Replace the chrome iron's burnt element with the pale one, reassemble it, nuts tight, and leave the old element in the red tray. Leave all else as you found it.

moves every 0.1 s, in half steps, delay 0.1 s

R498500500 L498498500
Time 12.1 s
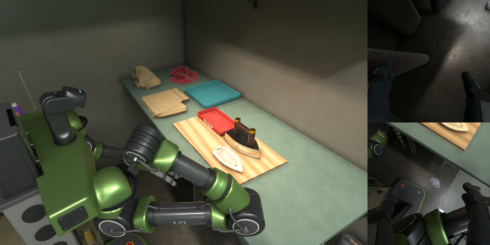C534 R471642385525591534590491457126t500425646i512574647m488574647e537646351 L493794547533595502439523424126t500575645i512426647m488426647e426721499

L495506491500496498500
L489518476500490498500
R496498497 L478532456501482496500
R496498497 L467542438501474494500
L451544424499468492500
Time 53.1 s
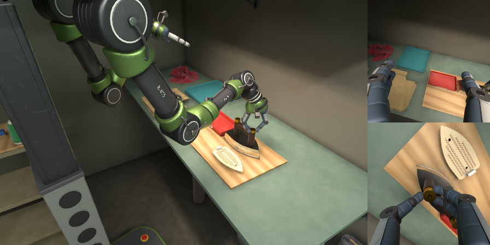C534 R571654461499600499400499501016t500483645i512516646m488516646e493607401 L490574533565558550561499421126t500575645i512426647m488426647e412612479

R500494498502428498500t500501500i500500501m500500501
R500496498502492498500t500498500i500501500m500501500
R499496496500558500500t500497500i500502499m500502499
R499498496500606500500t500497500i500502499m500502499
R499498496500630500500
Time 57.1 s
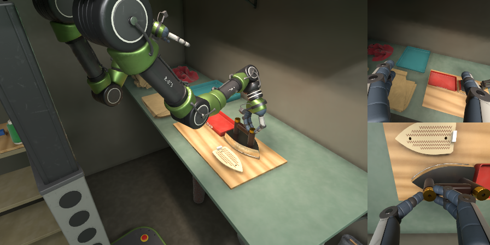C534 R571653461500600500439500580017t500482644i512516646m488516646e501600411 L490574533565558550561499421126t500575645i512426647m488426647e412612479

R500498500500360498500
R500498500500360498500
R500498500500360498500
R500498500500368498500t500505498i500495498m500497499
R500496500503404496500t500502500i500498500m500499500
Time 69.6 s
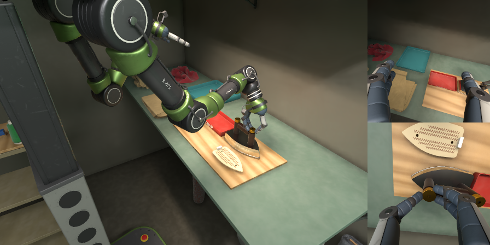C534 R571653461500600501440499580019t500481646i512517647m488517646e499601410 L490574533565558550561499421126t500575645i512426647m488426647e412612479

Rt500506497i500496498m500496499
Rt500511495i500491496m500492497
Rt500512495i500490496m500491497
Ri500489496m500490496
R500498498500492500500t500507498i500492498m500494498
R500498500500454500500
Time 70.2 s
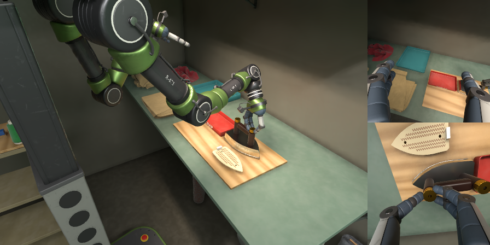C534 R571653460500600500458500591017t500483644i512516647m488516646e503597414 L490574533565558550561499421126t500575645i512426647m488426647e412612479

R500498500500410500500
R500498500500378500500i500492497
R500498498500364498500
R500498498500360498500
R500498498500360498500
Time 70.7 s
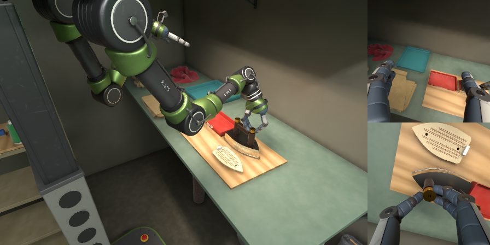C534 R571653461499600500414499550017t500482645i512516647m488516646e497603407 L490574533565558550561499421126t500575645i512426647m488426647e412612479

R500498500500360498500t500509497
R500496500502366498500t500507498i500494498m500495499
R500496500502404498500t500502499i500498499m500498499
R500496498502454498500t500499500i500501500m500501500
R500498498500518498500t500497500i500502500m500502500
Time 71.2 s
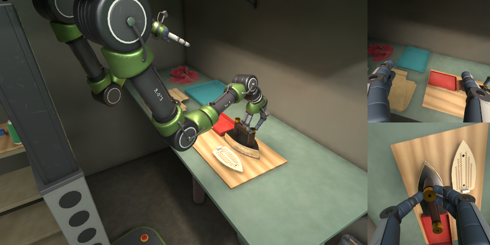C534 R571653461499600500409499458017t500482645i512517647m488516646e491608397 L490574533565558550561499421126t500575645i512426647m488426647e412612480

R501498496500568500500t500496500i500502500m500503500
R499498496500598500500i500502500
R499498496500608498500i500502500
R500498498500612498500i500503500m500502500
R500498498500612498500t500503500i500495499m500496500
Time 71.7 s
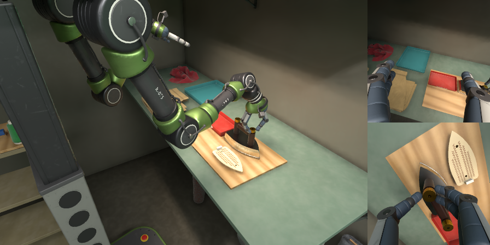C534 R571653461499600500400499497025t500478645i512520647m488520646e492607400 L490574533565558550561499421126t500575645i512426647m488426647e412612480

R500498498500614498500
R499498496498606500500t500504501i500494500m500495500
R498498498498576500500t500504501i500501500m500499500
R500496498498534500500t500499500i500499500
R500498500500478500500t500504498i500496498m500494498
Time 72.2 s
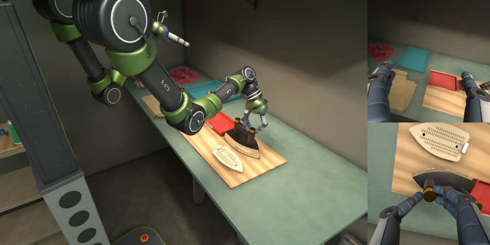C534 R571653460500600500426500568019t500481646i512517647m488518647e498601409 L490574533565558550561499421126t500575645i512426647m488426647e412612479

R500498500500432500500t500509496i500491497m500491497
R500498500500404500500t500508497i500492498m500492498
R500498498500392500500
R498498498500388498500i500492497
R498498498502388498500t500508497i500491497m500493498
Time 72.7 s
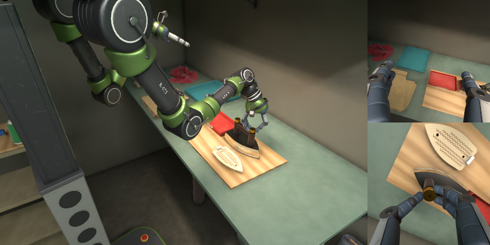C534 R571653461499600499405499531017t500482645i512517647m488515647e495605404 L490574533565558550561499421126t500575645i512426647m488426647e412612479

R500498498502388498500t500510496i500490496m500493497
R500496498502394498500t500511496m500492497
R500496498502424498500i500490496
R500492498
R500490498i500489496
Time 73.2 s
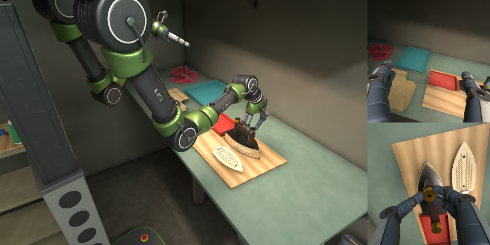C534 R571653461500600500410500457016t500483644i512516646m488515646e491609397 L490574533565558550561499421126t500575645i512426647m488426647e412612479

R500490498500496500500
hold
R498494498t500506498i500492498m500495498
hold
hold
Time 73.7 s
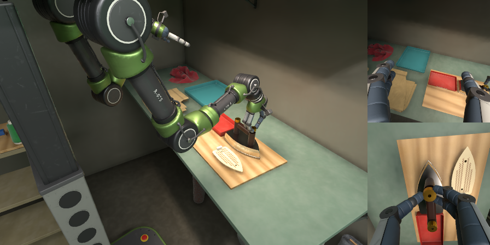C534 R571651461500600500413500451016t500483645i512516646m488515646e491609396 L490574533565558550561499421126t500575645i512426647m488426647e412612480

Rt500507498i500492497
hold
hold
R500478498
R508462497500502500500
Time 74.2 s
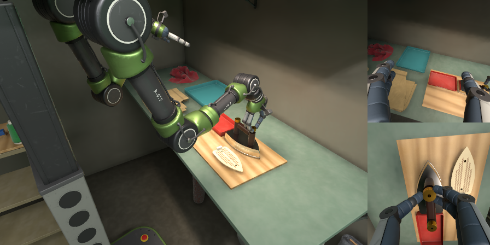C534 R571651461500600500413500451017t500482645i512516647m488515646e491609396 L490574533565558550561499421126t500575645i512426647m488426647e412612479

R538462491500508500500
R569482486500514500500
R587520483500516500500
R588558481500516500500
R573588483500514500500t500509497i500492497m500494498
